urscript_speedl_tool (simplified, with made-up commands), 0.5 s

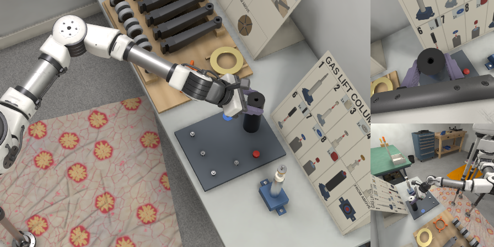R 181 1525 848, 74 66 14, 18 0 -98, 49. Base. Camera 1682, -1 89 46, 100 1 0

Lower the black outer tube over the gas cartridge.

speedl(in_tool([0.130, 0.054, -0.076, -0.06, 0.01, 0.05]), a=5)
rq_move(164)
set_base([0.000, 0.000, 0.000])
